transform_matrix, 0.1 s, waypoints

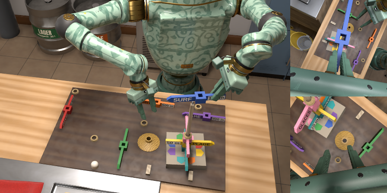R 490 -217 945, 27 21 -94, 60 -80 0, 44. L 606 -18 1147, -2 -41 -91, -100 4 0, 9. Base. Camera 1270 -294 1890, -67 6 -74, 9 100 -1
right matrix: 0.753 0.598 0.273 0.490 0.561 -0.802 0.207 -0.217 0.343 -0.003 -0.939 0.945; gripper: 0.044
left matrix: -0.031 -0.999 -0.017 0.606 -0.913 0.035 -0.407 -0.018 0.408 0.003 -0.913 1.147; gripper: 0.009
base: 0.000 0.000 0.000

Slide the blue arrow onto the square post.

right matrix: 0.753 0.598 0.273 0.491 0.561 -0.801 0.207 -0.216 0.343 -0.002 -0.939 0.945
left matrix: -0.094 -0.995 -0.040 0.599 -0.908 0.102 -0.407 -0.028 0.409 -0.002 -0.913 1.142; gripper: 0.000
